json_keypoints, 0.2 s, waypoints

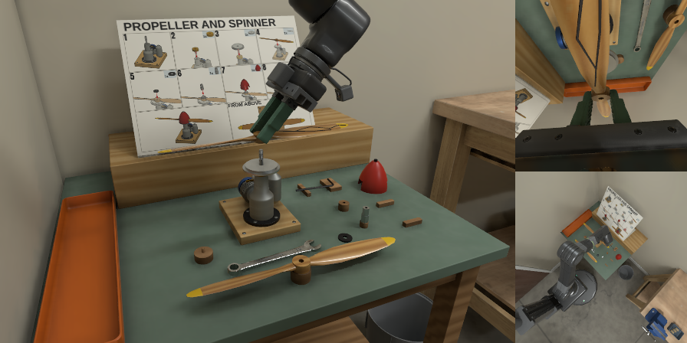R 584 193 192, 0 64 -77, -100 0 0, 26. Base. Camera 17 411 396, 85 -32 -42, -35 -94 -1
{"arm": {"points": [584.8, 115.7, 283.5, 607.4, 193.1, 191.7, 561.5, 192.9, 191.7]}, "base": [0.0, 0.0, 0.000]}

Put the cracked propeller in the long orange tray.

{"arm": {"points": [585.7, 125.4, 292.3, 598.7, 199.2, 198.0, 578.7, 200.2, 198.1]}, "base": [0.1, 0.0, 0.000]}
